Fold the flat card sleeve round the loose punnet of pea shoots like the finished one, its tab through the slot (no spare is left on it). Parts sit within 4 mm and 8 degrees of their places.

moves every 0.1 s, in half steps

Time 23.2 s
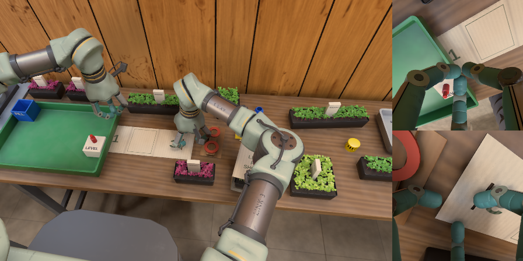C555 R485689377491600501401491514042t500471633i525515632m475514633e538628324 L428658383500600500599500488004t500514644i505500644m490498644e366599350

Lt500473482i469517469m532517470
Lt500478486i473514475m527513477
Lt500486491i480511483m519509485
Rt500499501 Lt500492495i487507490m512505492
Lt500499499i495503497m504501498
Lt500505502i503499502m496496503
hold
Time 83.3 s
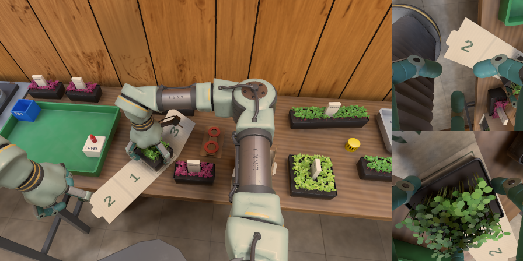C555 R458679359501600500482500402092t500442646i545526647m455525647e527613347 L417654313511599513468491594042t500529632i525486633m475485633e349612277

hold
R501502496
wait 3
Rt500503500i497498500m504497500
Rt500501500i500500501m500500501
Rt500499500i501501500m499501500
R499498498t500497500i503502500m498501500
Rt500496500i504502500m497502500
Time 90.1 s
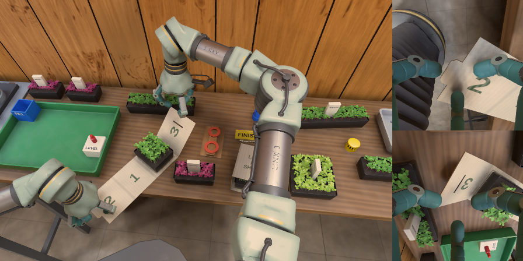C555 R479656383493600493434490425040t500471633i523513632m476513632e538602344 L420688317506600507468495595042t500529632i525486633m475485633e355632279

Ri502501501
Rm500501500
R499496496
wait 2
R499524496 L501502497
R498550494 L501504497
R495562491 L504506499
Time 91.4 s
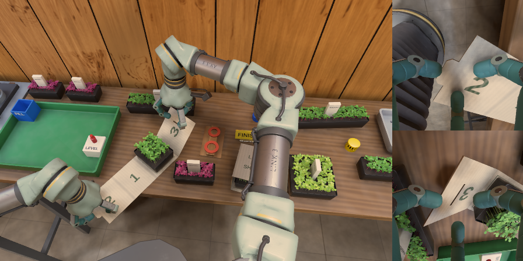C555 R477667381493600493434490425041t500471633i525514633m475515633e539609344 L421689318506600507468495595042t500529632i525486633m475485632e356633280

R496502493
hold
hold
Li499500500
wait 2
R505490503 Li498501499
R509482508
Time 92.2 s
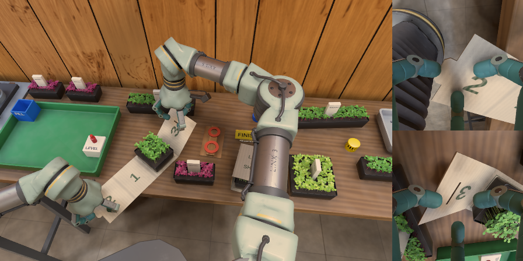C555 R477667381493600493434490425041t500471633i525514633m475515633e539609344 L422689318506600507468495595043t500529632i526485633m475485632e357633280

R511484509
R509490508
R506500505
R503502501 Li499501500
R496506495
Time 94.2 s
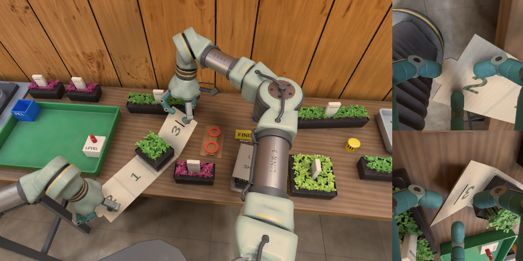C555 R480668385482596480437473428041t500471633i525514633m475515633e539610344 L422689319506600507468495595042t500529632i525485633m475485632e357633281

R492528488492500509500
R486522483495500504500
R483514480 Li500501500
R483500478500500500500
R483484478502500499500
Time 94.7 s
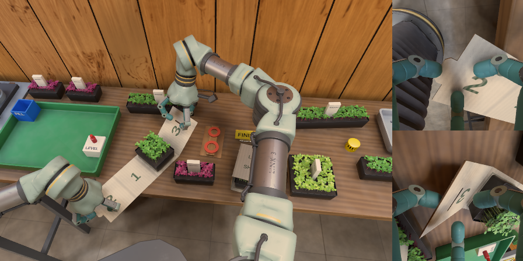C555 R478672382480595477437469429041t500471633i525514633m475515633e539614344 L422689319506600507468495595042t500529632i525486633m475485632e357633281

R482472476504500499500
R477462472503500497500
R473460467503500497500
R467460462505500496500 Li500499500
R466464458505500496500
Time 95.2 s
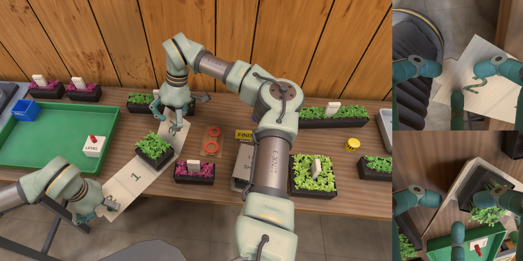C555 R473665376482596479437472428041t500471633i525514633m475515633e539611344 L422689319506600507468495595042t500529632i525486633m475485632e357633281

R464466457505500494500
R466472456
R469478461503500497500
R478480471
R486480483
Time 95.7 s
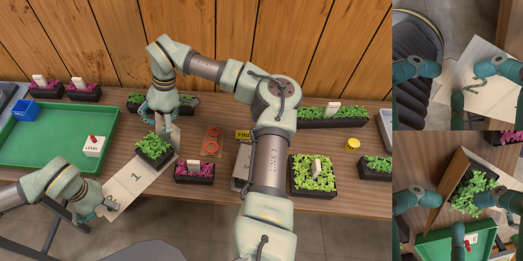C555 R467660369484597482436476427041t500471633i525514633m475515633e537609344 L422689319506600507468495595042t500529632i525485633m475485632e357633281

R493480490
R496482493
R496486495
hold
hold
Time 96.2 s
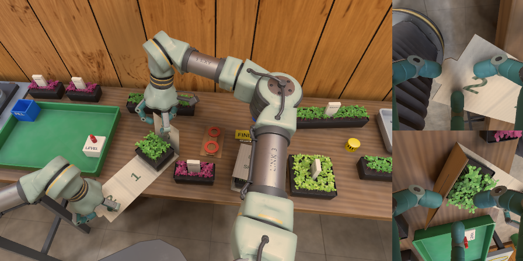C555 R466658369484597482436476427041t500471633i525514633m475515633e537607345 L422689319506600507468495595042t500529632i525485633m475485632e357633281

hold
R498494494
R496492493
R495490491
R495490491
R496492493
R496494493
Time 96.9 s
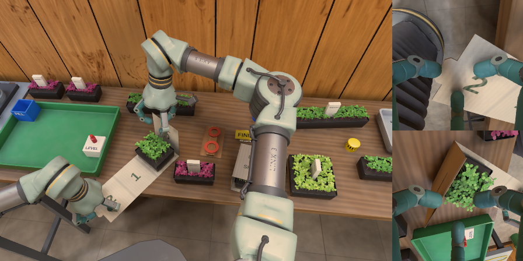C555 R466657368484597482436476427041t500471633i525514633m475515633e537607345 L422689319506600507468495595042t500529632i525485633m475485632e357633281

R496498495
R498502494
R499504496
R501504497
hold
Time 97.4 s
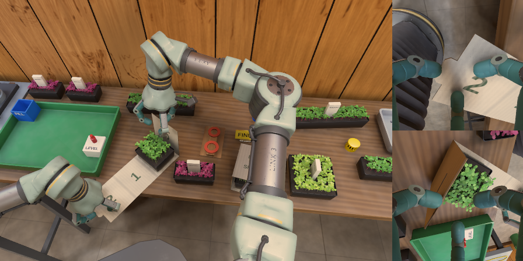C555 R465657368484597482436476427041t500471633i525514633m475515633e537607345 L422689319506600507468495595042t500529632i525485633m475485632e357633281

R499502498
R499500498
hold
hold
R499494498492500507500
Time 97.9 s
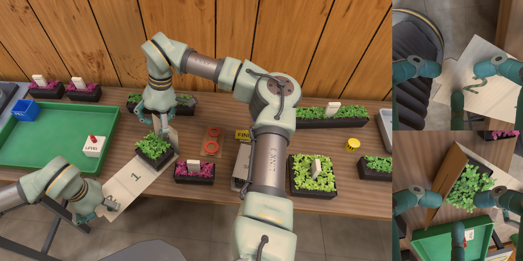C555 R465658368484597482436476427041t500471633i525514633m475515633e537607345 L422689319506600507468495595042t500529632i525485633m475485632e357633281

R499490498482500516500
R502486499474500523500
R503486501470500526500
R504484501470500526500
R504486501472500525500
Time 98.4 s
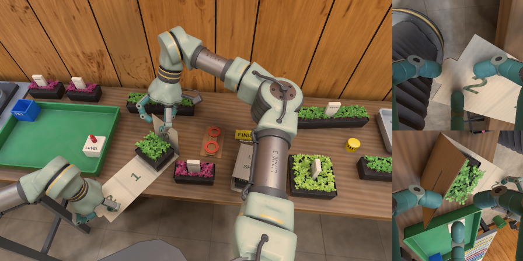C555 R465656368469588465442453434041t500471633i525514633m475515633e538611344 L422689319506600507468495595042t500529632i525485633m475485632e357633281

R503486501479500519500
R502490499485500513500
R499492498492500509500
hold
hold
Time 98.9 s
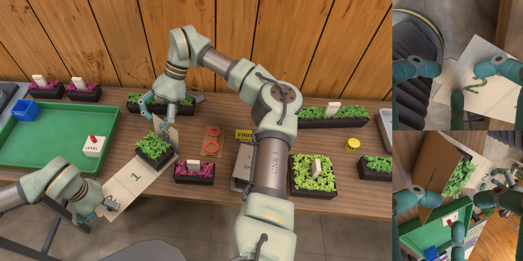C555 R466654368462582457446443438041t500471633i525514633m475515633e539613344 L422689319506600507468495595042t500529632i525485633m475485632e357633281

hold
R498500494508500491500
R496502493516500485500
R495502491523500478500
R496504493523500480500t500499500
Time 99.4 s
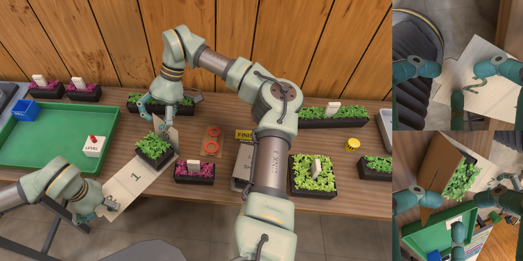C555 R465655368469588464442453434041t500471633i525514633m475515633e538611344 L422689319506600507468495595042t500529632i525485633m475485632e357633281

R499506496520500483500
R502506499515500487500
R505506503510500491500
R506508506506500494500
R508508506
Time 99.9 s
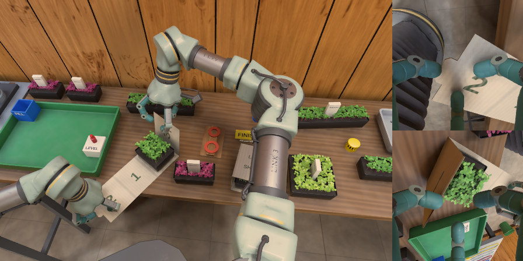C555 R466656369476593473439463430041t500472631i525514633m475515633e538609344 L422689319506600507468495595042t500529632i525485633m475485632e357633281

R508506506
R506504505t500497502
Rt500497503
R501502497500500500500
Rt500497503
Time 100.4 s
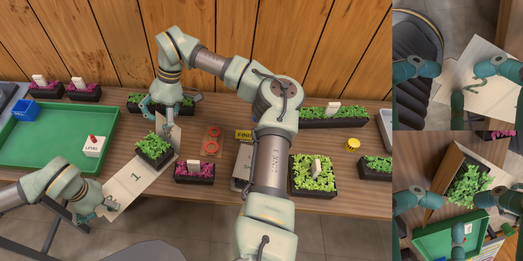C555 R468657370476593473438464430041t500472631i525514633m475515633e538609344 L422689319506600507468495595042t500529632i525485633m475485632e357633281

hold
Rt500496504
R499504496
L503496501
Rt500496504 L505494503
L505490503
Rt500495504 L503482501
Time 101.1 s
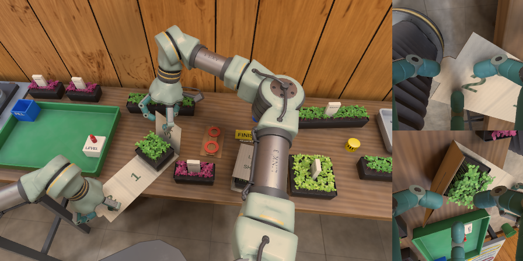C555 R468657370477594474438465430041t500472632i525514633m475515633e538608344 L423688319506600507468495595043t500529632i527484633m475485632e358632281

L503474501i498501499
L503466503
L506458505i497502498
Rt500495504 L509450508
L512442513i495503498
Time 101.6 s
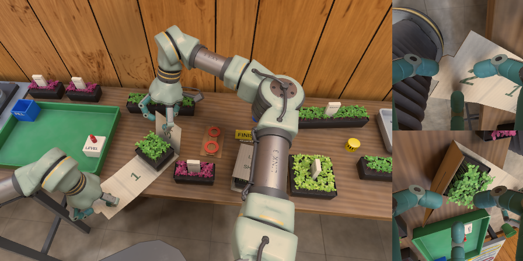C555 R468657370477594474438465430041t500472632i525514633m475515633e538608344 L423681320506600507468495595045t500529632i528483633m475485632e358628283

Rt500494504 L519438519
L525436528i493504498
L532438534
L538440543500500500500i493504497
R499508496t500495504 L544450549498500501500i493505497e559466540
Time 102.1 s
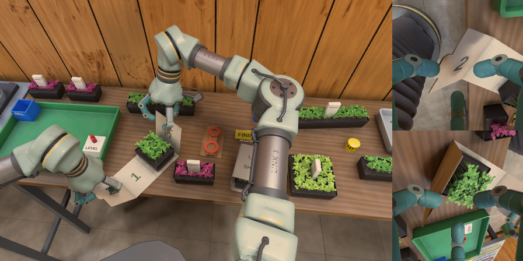C555 R467656370477594474438465430042t500470632i525514633m475515633e538608344 L429668326506600506468496594043t500529632i526485632m475485632e364619288

L548458554497500503500i493505498e565470541
L548468554495500504500i494504500
L545478551
R498508494498500501500t500496504 L539488544497500503500i499501502
R495506491499500498500 L532494534i502499503
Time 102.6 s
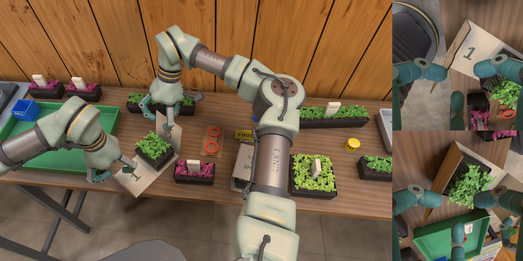C555 R468657371477594474438465430042t500471633i525514633m475515633e538608344 L438663337503600503468498595037t500529632i519489630m475485632e377613296

R492506488501500497500 Li503498503
R491506486505500494500 L499498498502500499500i504498503
R490506486506500494500 L480500475505500496500i505497503
R490506486506500494500 L461504454512500490500i505497503
R492506488505500494500 L448506439515500487500i506496503
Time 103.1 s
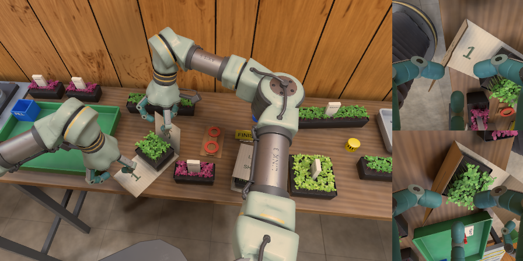C555 R467656369480596478437471428042t500471633i525514633m475515633e537607344 L437662336504600505468496595040t500529632i522487631m475485632e375613295

R493506490 L438508429518500484500i505497503
L438506427518500484500i504497503
L441500430516500485500i500499500
R498506494500498500500 L453496443513500488500i499501498
Li498501498
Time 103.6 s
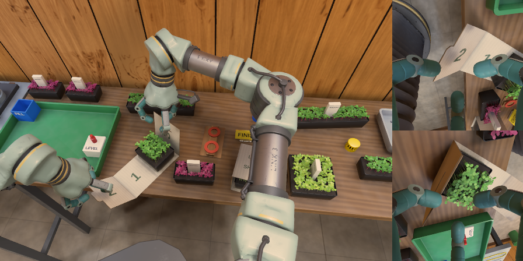C555 R466656369482596480436473428042t500471633i525514633m475515633e537607344 L425663322515597518467488594043t500529632i526485633m475485632e356621282

L486496483
hold
Rt500497503
hold
R499506496 L496500493t500503501i503498501m496498501
R499506498499500498500 L475508472t500506506i510494511m489494511
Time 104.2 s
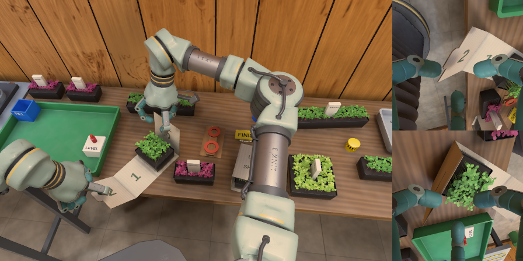C555 R466656369482596480436474428042t500471633i525514633m475515633e537606344 L424663321516597518467488594043t500530633i526485633m475485633e353621280

R501506497503500497500 L456520451t500518514i513493512m486493512
L455536449t500517512i514492511m487493511
R499504496501500497500t500497502 L467550460t500512508m492495506
L485554479
Rt500497502 L498550494t500501500
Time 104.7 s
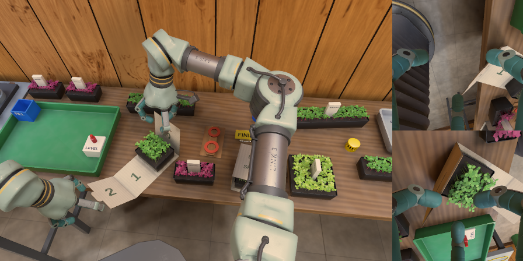C555 R466657369484597482436476427042t500470633i525514633m475515633e537606345 L417671313516597518467488594080t500548647i542476646m458476646e346627272

L509528508t500501499e510528505
L515508514
L519488519501500497500
Rt500498502 L520478523505500496500
L520480525505500496500
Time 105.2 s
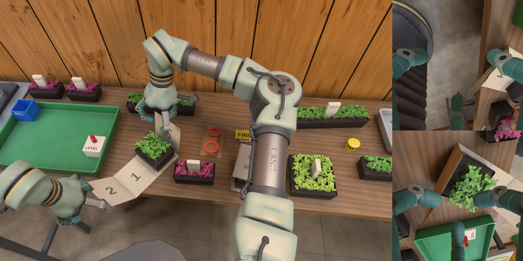C555 R467657369484597482436477427042t500470633i525514633m475515633e537606345 L420673316517597519467488594081t500549646i542476646m458475647e349630274

L523490526505500496500
Rt500498501 L528510529
L532532534500500500500
L534546536m499501499
L534550536497500503500
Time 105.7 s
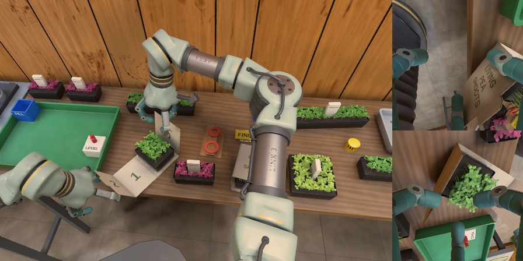C555 R467657369484597482436476427042t500470633i525514633m475515633e537606345 L426676323518596520467487593081t500549646i542476646m458475647e354632279

L530542530
Rt500499502 L524528524
L515508516504500499500
L510492512507500496500m500499500
L507476508512500490500m500499501
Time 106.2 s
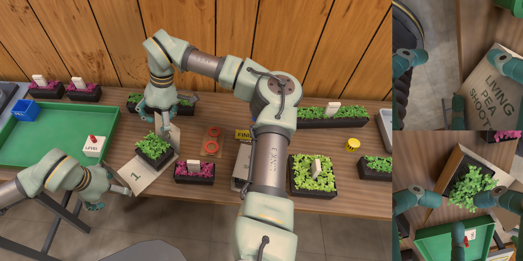C555 R467657369484597482436476427042t500471633i525514633m475515633e537606345 L430682328518596520467487593081t500549646i542476646m458476646e359635282

L509466510515500487500
L515456516518500484500
L524450524521500481500
L532450534525500478500t500501501
L538454541526500477500m500501500
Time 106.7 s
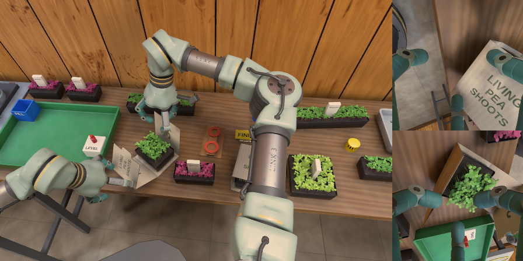C555 R466657369484597482436476427042t500471633i525514633m475515633e537606345 L434673333528590532465479591081t500548646i542476646m458475647e358637280

L541462546525500478500
L541472544521500481500t500502500
L529482533515500487500
Lt500501500
Lt500499500
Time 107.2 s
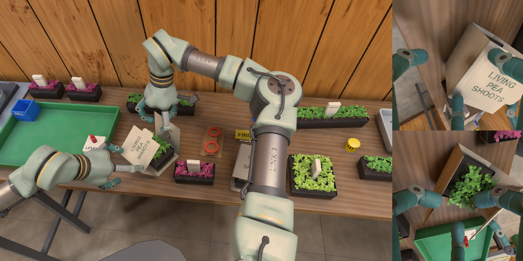C555 R467657369484597482436476427041t500471633i525514633m475515633e537606345 L442667341539581543462471588082t500550647i542476646m458476647e361641281

hold
hold
R496502493 L506500505504500499500
R492502488 L514502512507500496500
R486500481 L521502521508500493500
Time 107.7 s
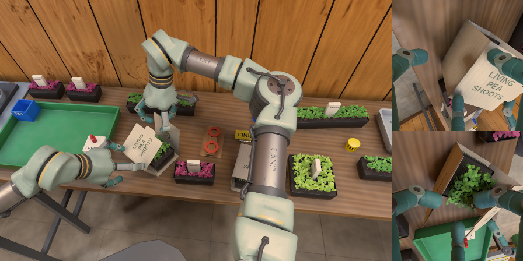C555 R466657368484597482436476427041t500471633i525514633m475515633e537606345 L443667342541579546461470587082t500549647i542476646m457477647e362642281

R482500476t500497502 L524504524508498493500
R482500476 L522504525m501499500
R485502479 L522504525
R489502485 L525500526502500499500
L525498528m502498500
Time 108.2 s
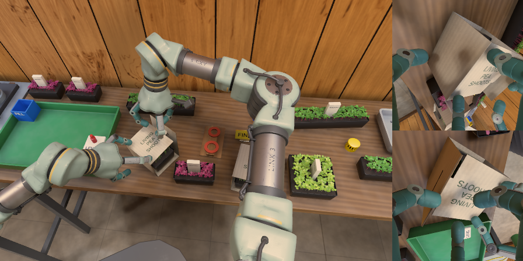C555 R463656365484597483436477427042t500470633i525514633m475515633e535606345 L448667348543576548460468586082t500549647i542476646m456476646e366644283

R496504493 L530496530
Rt500499502 L532494534t500500499m502498500
L530494530m502499500
L525494526
L518496517
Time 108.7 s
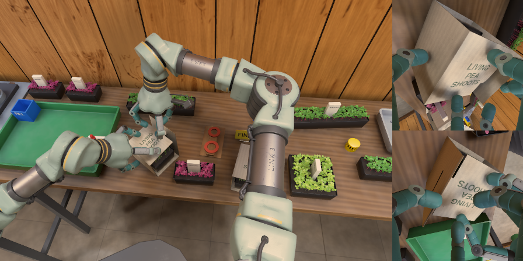C555 R463656365484597482436476427041t500471633i525514633m475515633e535606345 L453666354543576548460468586082t500549646i542476646m458475646e372643288

Rt500498502 L510498512t500500501m502500501
L506500505
L501502502
L500504500
L500506500i499501501
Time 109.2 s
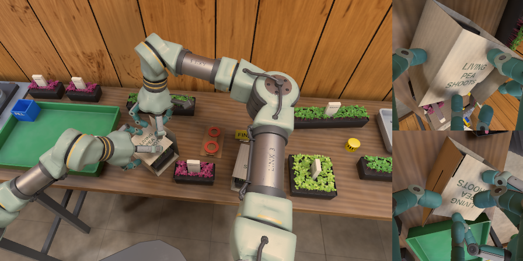C555 R463656365484597482436476427042t500471633i525514633m475515633e535606345 L454666355543576548460468586082t500549647i543475646m458475647e374643289

L499508498i498501501
L499508498m501501501
L499508498m501501500
L499506498i498501500
L499506498
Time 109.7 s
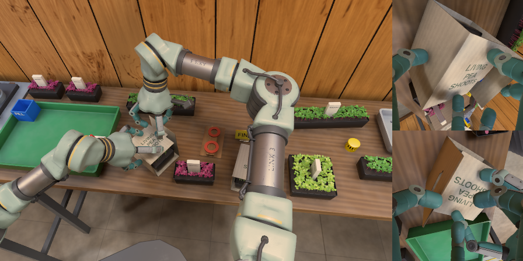C555 R463656365484597482436476427041t500472632i525514633m475515633e535607345 L454667355543576548460468586082t500549647i542476647m457476647e374644289

L497508499i499501500
hold
Rt500497502
Lm504499500
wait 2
L500504500t500500499m505498500
L501502502
L504500505m506498500
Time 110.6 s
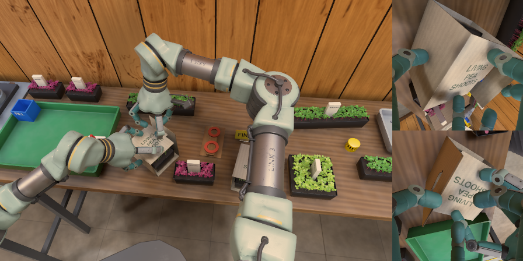C555 R463656365484597482436476427042t500471632i525514633m475515633e535607345 L455668355543576549460468586082t500549646i542476647m456476646e374644288

L506498506
L506498506i500501500m506498501
L506496505t500500501
L503498503m506499501
Lm506499500
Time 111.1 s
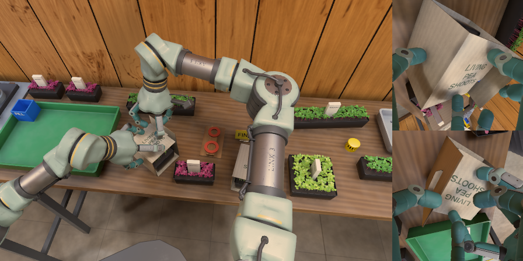C555 R463656365484597482436476427042t500471632i525514633m475515633e535607345 L456667356543576548460468586083t500549647i544475647m458475647e376643289

Li497502500
Li496503500
hold
Rt500498503 Li495503499
L500500500m506499499
L503500501
Li494504500
Rt500497502 L503500501
Li493504500
Rt500496502
Li492505500
Li491505500
L500498500m505500499
R501496497 L496492495i491505500
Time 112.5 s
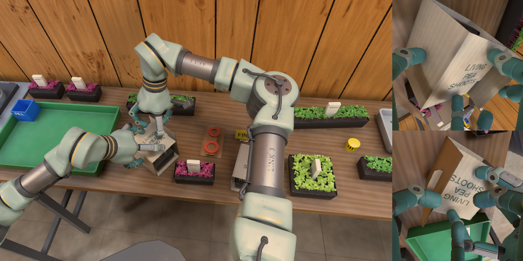C555 R463656365484597482436476427042t500471633i525514633m475515633e535607345 L456667357543577548460468586083t500549647i544475646m458475647e376643290

R501486497 L490482488i490505500
R499472496 L483466478
R499456496t500499501 L477450472
R498444494t500502499 L473438467i501499501m497500501
R498442494t500503498 L473436468i506497501m496500501
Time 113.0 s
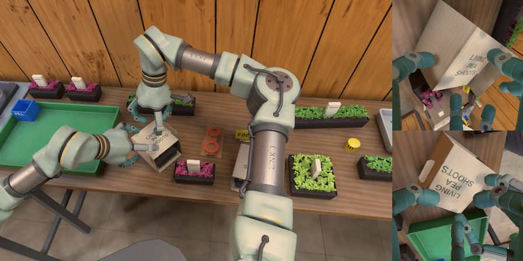C555 R463651365484597482436476427043t500468635i525514633m475515633e535603345 L453661353543576548460468586074t500549647i535479646m462475646e372639289

R498456494 L482452476i507497500
L490472486
R499490498 Lm499500500
Li501499500
hold
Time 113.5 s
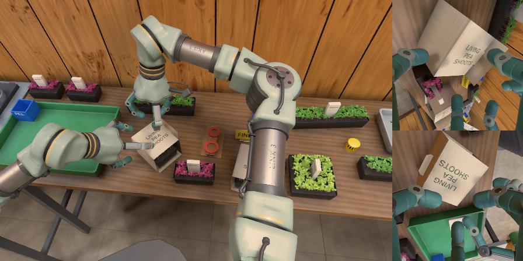C555 R463646365484597482436476427042t500471633i525514633m475515633e534600344 L450655351543576548460468586081t500549647i542476647m459475647e369635289

hold
R516488505502502499500t500495503i507504506m493504506 L490478482492502509500t500508500i507496500m492496500
R536478516503504497500t500490510i513508514m487507514 L481460466483504518500t500516500i514492500m485492500
R556468527505506496500t500476513i520512513m479512513 L473442452474506525500t500524500i521488500m479488500
R566464530506506494500t500472510i523514508m477513508 L470434442470506530500t500526500i524486500m476487500
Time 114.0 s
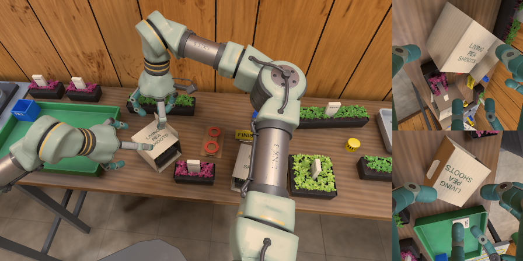C555 R467643367485597483434477428068t500460642i537521644m463522644e537598343 L448651347537583542464471589110t500563647i554469647m446468647e369627290

R566464530506506494500t500473504i524514502m476514502 L467430439468506531500t500520499
R559466528505506494500t500474501i525514500m476514500 L467432441468506531500t500510499
R549470524505506496500t500477500i520511500m480511500 L469440449470506526500
R539476519i512507499 L476452457475506520500
R526482511503504497500 L485468471483504514500
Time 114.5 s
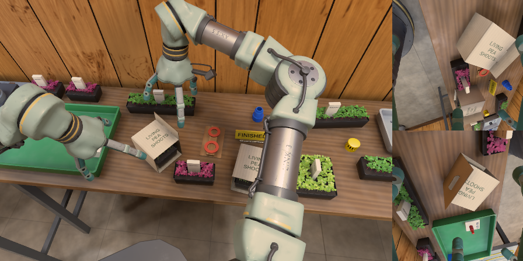C555 R479637374487598487431482430142t500420647i570540647m430540647e543594341 L441639336521595522472484595142t500582647i572459647m429459647e370605292

R514490504m499501500
hold
R499496498500500500500
hold
hold
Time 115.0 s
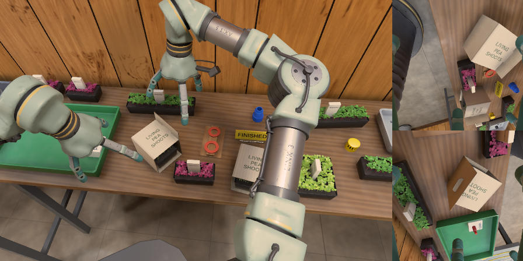C555 R481637375488598488430483431142t500418647i571541646m429541647e544593340 L440637334518597518474487596142t500583647i571459647m429459647e371601292

hold
hold
hold
hold
hold
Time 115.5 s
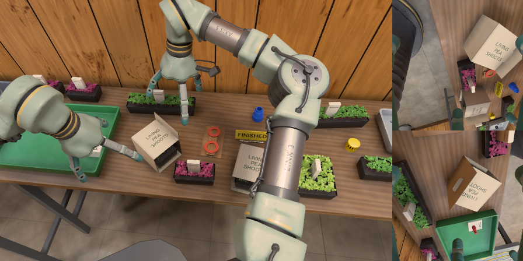C555 R481637375488598488430483431142t500418647i571541646m429541647e544593340 L440637334518597518474487596142t500583647i571459647m429459647e371601292

done
